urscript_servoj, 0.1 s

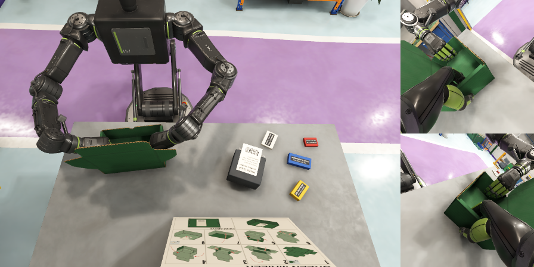R joints 76 24 -60 59 103 -91 -71, 553 -108 818, 2 3 -100, -26 97 2, 3, tips 20 33 124, 28 53 125, 4 50 123, -12 48 121, -27 50 109. L joints 85 33 -78 68 115 -78 -61, 546 121 830, 0 -1 -100, 7 100 -1, 16, tips 17 -36 122, 20 -67 125, 4 -66 124, -13 -63 121, -27 -65 109. Torso joints 252. Base. Camera 922 244 1657, -46 4 -89, 5 100 2
servoj([1.3336, 0.4256, -1.0497, 1.0378, 1.8016, -1.5895, -1.2468]) # right
rq_move(247) # right
set_thumb([0.020, 0.033, 0.124]) # right
set_index([0.028, 0.053, 0.125]) # right
set_middle([0.004, 0.050, 0.123]) # right
set_ring([-0.012, 0.048, 0.121]) # right
set_little([-0.027, 0.050, 0.109]) # right
servoj([1.4885, 0.5733, -1.3649, 1.1953, 2.0100, -1.3583, -1.0612]) # left
rq_move(213) # left
set_thumb([0.017, -0.036, 0.122]) # left
set_index([0.020, -0.067, 0.125]) # left
set_middle([0.004, -0.066, 0.124]) # left
set_ring([-0.013, -0.063, 0.121]) # left
set_little([-0.027, -0.065, 0.109]) # left
set_torso([0.252])
set_base([0.000, 0.000, 0.0000])

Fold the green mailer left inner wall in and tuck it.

servoj([1.3244, 0.4279, -1.0575, 1.0351, 1.7947, -1.5936, -1.2575]) # right
rq_move(255) # right
set_thumb([0.016, 0.062, 0.112]) # right
set_index([0.019, 0.031, 0.113]) # right
set_middle([0.004, 0.047, 0.121]) # right
set_ring([-0.012, 0.046, 0.120]) # right
servoj([1.4907, 0.5726, -1.3653, 1.1880, 2.0080, -1.3632, -1.0658]) # left
rq_move(255) # left
set_thumb([0.015, -0.052, 0.116]) # left
set_index([0.020, -0.051, 0.120]) # left
set_middle([0.004, -0.062, 0.123]) # left
set_ring([-0.013, -0.062, 0.121]) # left
set_base([0.000, 0.000, -0.0007])
